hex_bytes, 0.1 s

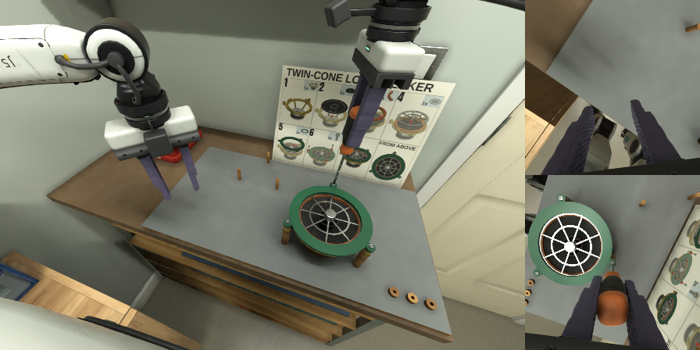R 180 229 342, 0 100 0, 8 0 100, 29. L -176 326 287, 0 100 0, 90 0 44, 49. Base. Head 15 45. Camera 476, 0 71 71, 100 0 0

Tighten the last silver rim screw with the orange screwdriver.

8058098027FE7FFACCD9D8008008008008008009E1800800800800800
